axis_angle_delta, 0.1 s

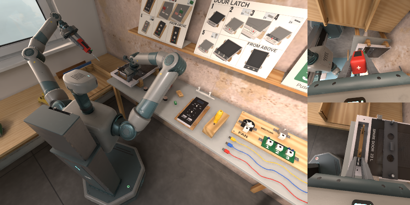R 519 -7 933, 15 40 -90, 93 -36 0, 18. L 568 396 1134, -1 -70 -71, 100 -2 0, 42. Base. Camera -307 -513 1654, 65 23 -72, 33 -94 0

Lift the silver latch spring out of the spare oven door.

right position: 0.0 0.0 0.0; gripper: 0.0
left position: 0.0 0.0 0.1; rotation: -0.90 0.43 -0.04 0.2; gripper: 3.2
base: 0.0 0.0 0.0
